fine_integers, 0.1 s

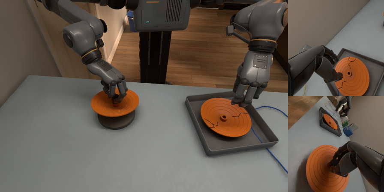R 561 -236 83, 21 -3 -98, 55 83 9, 21, tips 17 28 123, 25 67 124, 6 64 123, -14 43 56. L 641 151 138, 1 0 -100, -93 37 -1, 40, tips 17 -18 124, 26 -75 124, 6 -75 124, -13 -41 67. Base. Camera 976 -170 517, -68 6 -73, 9 100 0
56129,-23603,8314,8511,28059,450,2122,1703,2774,12327,2533,6676,12411,560,6416,12326,-1356,4272,5599,64093,15100,13766,-17575,25939,-30,4011,1717,-1844,12363,2612,-7528,12448,560,-7482,12434,-1313,-4054,6662,0,0,0

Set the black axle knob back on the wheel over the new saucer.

56145,-23703,7996,10040,27626,585,608,1901,4362,11941,2433,5794,12157,560,5939,12161,-1340,4233,5634,64138,15077,13750,-17576,25941,-24,4040,1726,-1855,12365,2616,-7534,12445,560,-7490,12431,-1324,-4069,6603,4,0,2
